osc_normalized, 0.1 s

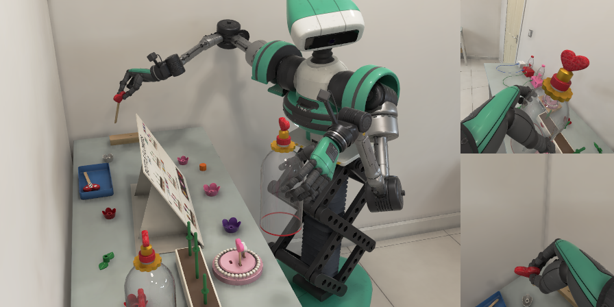R 490 -543 270, 66 -15 -73, 10 -95 28, 6, tips 14 32 124, 25 51 126, 6 54 125, -10 41 62, -20 38 55. L 559 347 322, 60 -53 -59, -66 -75 0, 96, tips 17 8 124, 22 -106 123, 3 -102 123, -14 -99 122, -28 -110 98. Base. Camera 1321 1070 896, -57 -69 -44, -77 64 0

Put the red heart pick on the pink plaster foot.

[0.064, 0.115, 0.080, -0.045, -0.004, 0.068, 1.00, 0.000, 0.000, 0.000, 0.000, 0.000, 0.000, 0.000, 0.000, 0.000, 0.000, 0.000, 0.000, 0.000, 0.000, 0.000, 0.000, 0.000, 0.000, 0.000, 0.000, 0.000, -0.72, 0.000, 0.000, 0.000, 0.000, 0.000, 0.000, 0.000, 0.000, 0.000, 0.000, 0.000, 0.000, 0.000, 0.000, 0.000, 0.000, 0.000, 0.000]
